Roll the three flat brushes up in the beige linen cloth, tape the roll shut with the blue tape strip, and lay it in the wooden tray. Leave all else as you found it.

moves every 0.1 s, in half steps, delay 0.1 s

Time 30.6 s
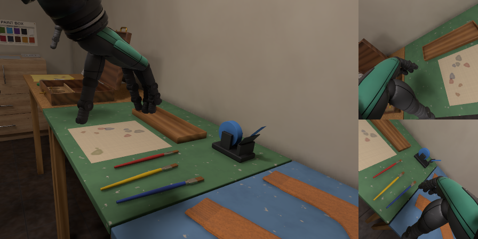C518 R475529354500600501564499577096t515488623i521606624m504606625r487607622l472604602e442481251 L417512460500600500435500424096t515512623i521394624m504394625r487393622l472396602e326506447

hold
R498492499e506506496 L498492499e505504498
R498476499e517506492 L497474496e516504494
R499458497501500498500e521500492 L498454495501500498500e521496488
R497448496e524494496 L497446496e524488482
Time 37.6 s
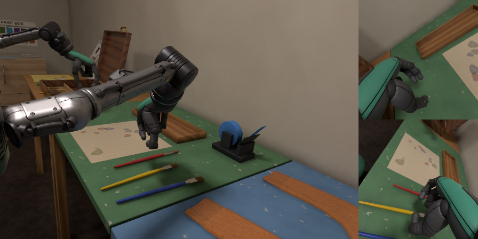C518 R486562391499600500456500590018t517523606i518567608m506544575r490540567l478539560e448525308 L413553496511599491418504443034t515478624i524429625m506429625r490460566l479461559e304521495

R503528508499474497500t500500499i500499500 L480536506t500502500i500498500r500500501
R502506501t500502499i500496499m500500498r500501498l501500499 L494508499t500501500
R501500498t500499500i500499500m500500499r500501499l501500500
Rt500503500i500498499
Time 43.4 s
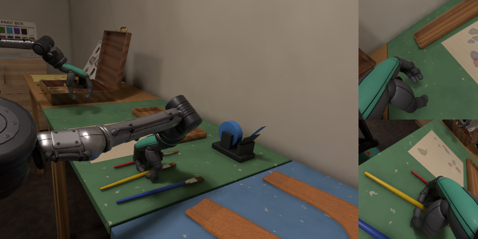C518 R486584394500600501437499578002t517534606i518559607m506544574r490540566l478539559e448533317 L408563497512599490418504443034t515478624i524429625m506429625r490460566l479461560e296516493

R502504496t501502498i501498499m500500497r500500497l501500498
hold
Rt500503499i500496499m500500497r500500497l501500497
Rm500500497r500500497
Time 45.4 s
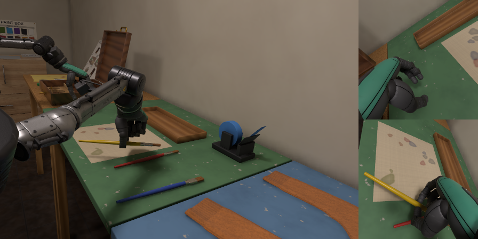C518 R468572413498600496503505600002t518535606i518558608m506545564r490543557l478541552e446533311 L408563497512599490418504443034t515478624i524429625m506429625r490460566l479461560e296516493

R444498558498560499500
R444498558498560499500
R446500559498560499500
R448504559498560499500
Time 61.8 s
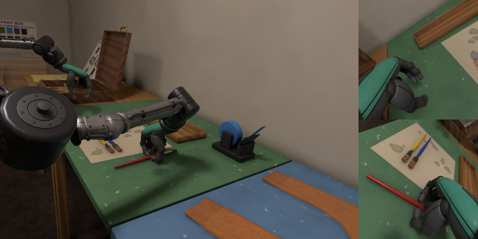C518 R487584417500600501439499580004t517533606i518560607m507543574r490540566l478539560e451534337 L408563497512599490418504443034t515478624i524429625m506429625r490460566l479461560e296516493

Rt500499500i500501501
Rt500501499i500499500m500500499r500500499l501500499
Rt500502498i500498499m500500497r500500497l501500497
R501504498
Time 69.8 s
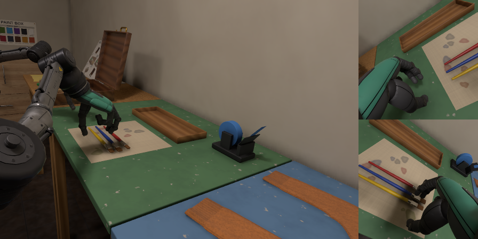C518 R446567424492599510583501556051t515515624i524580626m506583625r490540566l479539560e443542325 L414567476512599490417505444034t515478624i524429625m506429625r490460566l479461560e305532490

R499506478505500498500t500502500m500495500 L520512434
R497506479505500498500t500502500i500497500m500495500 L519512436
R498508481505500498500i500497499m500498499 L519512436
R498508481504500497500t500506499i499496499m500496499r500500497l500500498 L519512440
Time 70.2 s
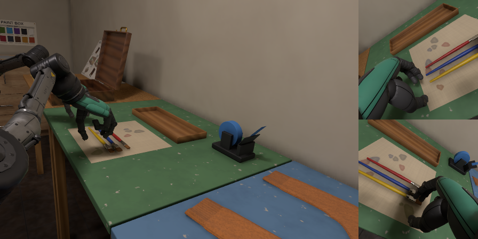C518 R446569420494599514583498556037t515521624i524572626m506573625r490540566l479539560e442542317 L419569462512599490417505444034t515478624i524429625m506429625r490460566l479461560e314542485

R499504488t500501500i500499500m500499500r499500500l500499500 L511506463
Ri500502500r500500501l500500501
Rl500500501
hold
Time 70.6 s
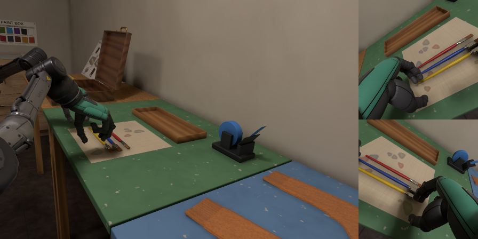C518 R446569418495599515583496555033t515523624i524571625m506572625r490540566l479539560e441541314 L421570455512599490417505444034t515478624i524429625m506429625r490460566l479461560e319547481

R500502500 L501504498
R503524499502498501500 L498524495
R505546498 L494546493
R504550497 L495550496500498500500e485502495
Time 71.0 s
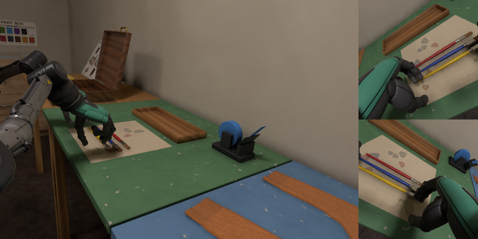C518 R446573418494599515583496556034t515523624i524571625m506572625r490540566l479539560e440541313 L420574454512599490417504444034t515478624i524429625m506429625r490460566l479461560e318548481

R501540498 L498540499
R498524499 L500522500
hold
L500512500
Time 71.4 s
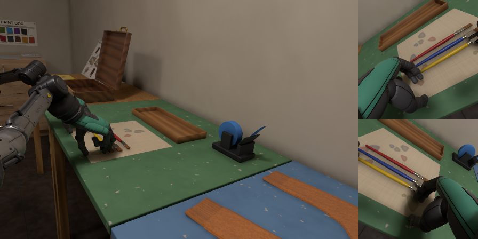C518 R446579417494599516583496556033t515523624i524571625m506572625r490540566l479539560e438542311 L420580454513599490418505443033t515477624i524429625m506429625r490460566l479461560e316548480

hold
R502508501t500501500i500499500m500497500 Lt500499501i500503500m501503500
R504508502t500504500i500496500m500495500 L503508504t500497501i500505500m501505500
R506506505 L505506504i500505500m500505500
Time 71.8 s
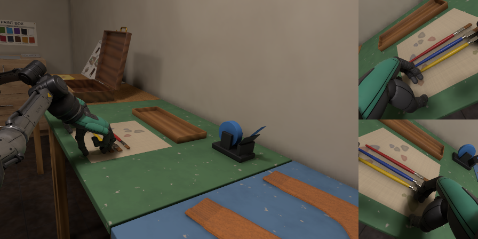C518 R446579417494599515583496556033t515523624i524571625m506571625r490540566l479539560e438542311 L420580454512599490418504443031t515477624i524430625m506431625r490460566l479461560e316548480

R508506506i500497500m500495500 L506506505t500495500i500505500m500505500
R508508506t500505500i500497500m500495500 L508508506t500493500i500505500m500505500
R509508504i500497500m500495500 L507508508i500505500m500505500
R509508504t500506500i500496500m500495500 L507508508t500491499i500505500m500505500
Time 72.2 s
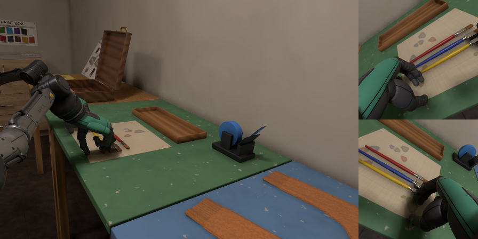C518 R447579418494599515583496556026t515524625i524566625m506564625r490540566l479539560e438542312 L421580454512599489418504443024t515476625i524437625m507437625r490460566l479461560e317548480

R509508504t500506500m500495500 L510508507t500491499i500505500m500505500
R509508504t500507499i500496500m500495500 L510508507t500491499i500505500m500505500
R508508506t500508499i500496500m500495500 L508508506t500493499i500506500m500505500
R508508506m500495500 L507508508t500493500i500506500m500505500
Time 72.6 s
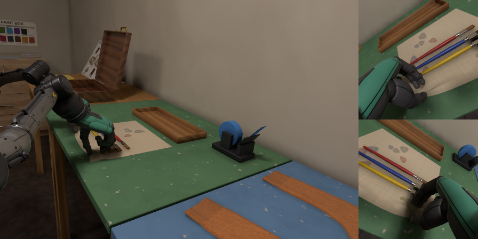C518 R449579419494599515583496556018t515527625i524562625m506558625r490540566l479539560e439542312 L422580455512599490418504443011t515470625i524443626m506444625r490460566l479461560e318549480

R508508506t500506500i500496501m500496501 L506506505t500494500i500506500m500505500
R507508503t500505500i500496501m500496501 L506506505t500493499i500506499m500505500
R505508503t500506500i500495500m500496501 Lt500492499i500506498m500505500
R504508502t500507499i500493499m500496500 L503506504t500493499m500504500
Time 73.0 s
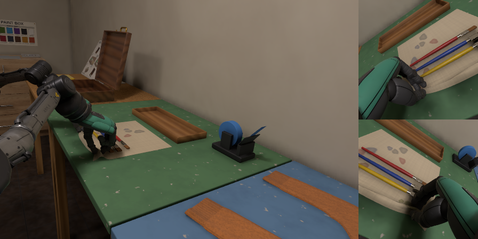C518 R450579420494599516583496556006t515533625i524557626m506550625r490540566l479539560e439543313 L423580456512599490418504443000t515463625i524451625m506451625r490460566l479461560e319549480

Rt500506500i500493500m500497501 Lt500494500
R500506500t500506500i500494500 Lt500493499
R502500501501500498500t500506500i500495499 L503498504501500498500t500491499
R504492502502500496500t500509499 L506490505502500496500i499501500
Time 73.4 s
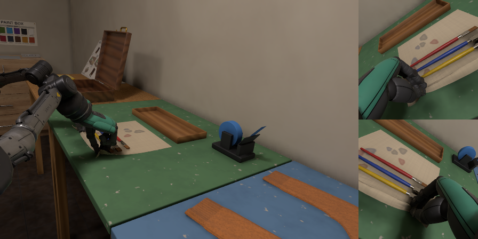C518 R451579420495599516583495556000t515536626i524550626m506547625r490540566l479539560e439543313 L424580456513599490418505443000t515461626i525452625m507452625r490460566l479461560e319549480

R507484503503500495500t501515495i498495498m500495497r500500499l500500499e507492499 L508484506504500495500t501486495i498503499m499505497r500500499l500500499
R506480505504500495500t502526490i496490496m499489494r500500497l501500497 L506480505504500495500t502478490i496509496m498511494r500500497l500500497
R503488504t502527489m498488493 Lt502476489i496510496m498512494
Rt501518494i498494498m500492496r500500497l501501497 L500496500t502475488i496511495m498512493r500500497l501500497
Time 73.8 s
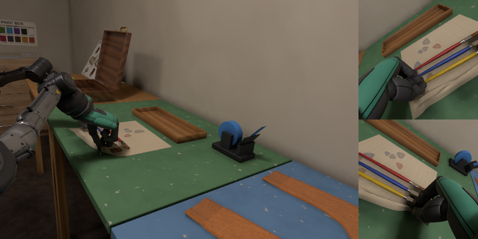C518 R452576421498598518582491556000t515538626i523547625m505547626r491540564l479539558e440542313 L425576458516598493418509443000t516457625i524451625m507453625r490460564l479460558e319549480

Rm501493496r500500497l501500497 Lt502473487i495513494m498512493r500500497l501500498
Rl500500498 Lt499500500i500499500m500496500r500500497l500500498
Ri498493497r500500497l500500498 Lt500499499i501501499m500496500r500499499
Rl500500498 Lt501493498i503504499m500499499r500499501l500500501
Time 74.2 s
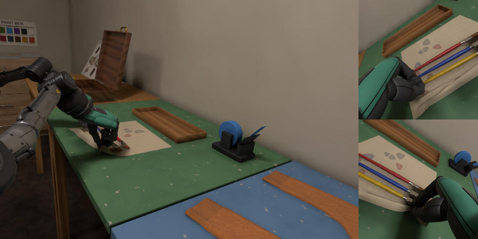C518 R452576421498598518582491556000t516538626i524548625m507548626r491540561l479539555e440541313 L425576458516598493418509443000t515458625i521448626m506452625r490460561l479460555e320548480

Rr499500497l500501498 Lt501484494i499508497m500505497r500499498l500499498
Rr499501498l500501498 Lt500488496i499506498m500504498
Lt499498499i499502499m500499500
Rr500501499l500501499 L498498499t500500499i500501499r499499499
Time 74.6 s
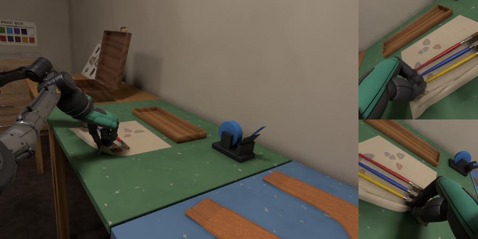C518 R452576421498598518582491556000t516538626i525548625m507548626r490540558l479540552e440541313 L425576457516598492418509443000t516456624i524449626m506451625r490459559l479459553e319548480

Rr500501499 L490494493499500502500t500505500i500496500m500494501r500500501l500500501
Rl500501499 L482490487496500503500t500514501i501488501m500485502r500501504l500500503
Rr500501499 L476490484496500505500t499520500i500482500m500479502l500501503
Rr500501499 L478490485497500505500t499517500m500484500
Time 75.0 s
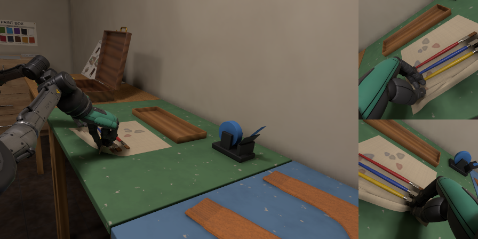C518 R452576421498598518582491556000t516538626i525548625m507548626r490541557l478541551e440541313 L422575456514599491418507443010t516465625i525441626m506440626r490459561l478460555e319548480

Rr500502499 L487492490t499509500i499491499m500492499r500500502l500500502
Lt500503500r500500502l500500502
Lr500500502
L500500500r500500502l500500501
L500502500r500500502l501500501
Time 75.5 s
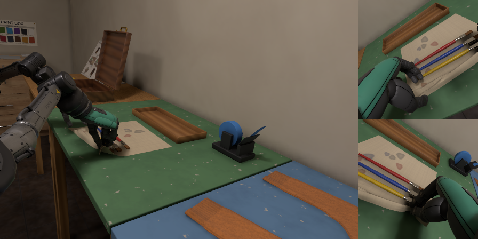C518 R452576421498598518582491556000t516538626i525548625m507548626r490543556l478542551e440541313 L420574454512599490418505443034t515478624i524429625m506428625r490460564l478460558e318548480

L500514500
L500528500
L500534500l500501501
L500530500
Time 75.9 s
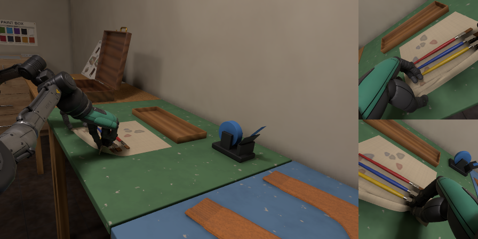C518 R452576421498598518582491556000t516538626i525548625m507548626r490543556l478542551e440541313 L420577454512599490418505443034t515478624i524429625m506428625r490460566l479460559e317548480

L498516499
L497510501
hold
hold
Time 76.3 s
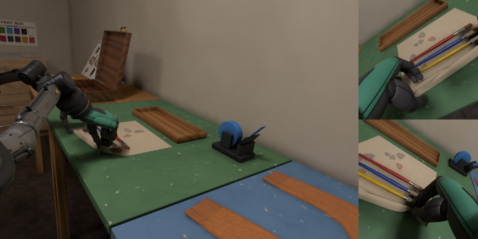C518 R452576421498598518582491556000t516538626i525548625m507548626r490543556l478542551e440541313 L420580454512599490418505443033t515477624i524429625m506428625r490460566l479461560e316549479

L503508504500500500500t500496500i500505500m500505500
L505506504
L506506505i500505500m500505500
L506506505t500495500i500505500m500505500
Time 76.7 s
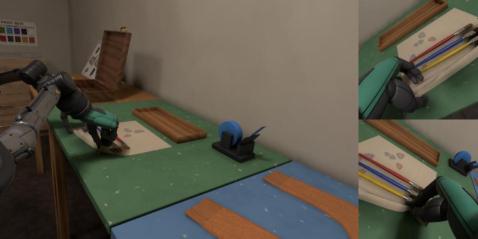C518 R452576421498598518582491556000t516538626i525548625m507548626r490543556l478542551e440541313 L420580454512599490418504444031t515478624i524432625m506432625r490460566l479461560e317549479

L506506505t500495500i500505500m500505500
L506506505t500494500i500505500m500505500
L506506507t500493500i500505500m500505500
L507508508t500493500i500505500m500505500
